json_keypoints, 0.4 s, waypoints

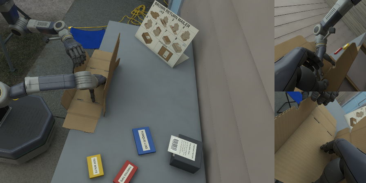R 632 -43 834, 16 2 -99, 4 100 3, 96, tips 15 -13 123, 21 104 125, 3 106 125, -12 107 122, -28 104 103. L 505 50 900, 49 -55 -67, -39 55 -74, 34, tips 15 -23 124, 21 -72 125, 4 -72 126, -12 -72 122, -28 -75 109. Base. Camera 793 -675 1663, 4 63 -77, 98 12 15
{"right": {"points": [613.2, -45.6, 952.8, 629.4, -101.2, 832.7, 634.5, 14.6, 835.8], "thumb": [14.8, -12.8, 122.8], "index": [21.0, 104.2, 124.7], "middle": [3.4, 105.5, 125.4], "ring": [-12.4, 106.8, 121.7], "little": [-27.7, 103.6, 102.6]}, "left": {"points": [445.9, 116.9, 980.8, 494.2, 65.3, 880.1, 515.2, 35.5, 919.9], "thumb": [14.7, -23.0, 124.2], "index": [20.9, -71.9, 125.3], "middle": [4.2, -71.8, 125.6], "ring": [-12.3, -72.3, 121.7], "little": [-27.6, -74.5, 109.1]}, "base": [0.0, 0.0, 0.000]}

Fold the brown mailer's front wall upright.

{"right": {"points": [613.1, -43.8, 939.9, 627.8, -101.9, 820.9, 632.2, 14.0, 821.3], "thumb": [16.9, -9.8, 123.8], "index": [20.7, 106.0, 123.7], "middle": [5.4, 110.5, 125.4], "little": [-27.9, 104.3, 102.3]}, "left": {"points": [468.7, 110.9, 988.1, 522.7, 60.4, 891.7, 538.9, 39.5, 919.3], "thumb": [12.2, -28.6, 122.9], "index": [20.8, -71.4, 125.6], "middle": [4.2, -71.4, 125.6], "ring": [-12.3, -72.8, 121.8], "little": [-27.6, -73.9, 109.1]}}
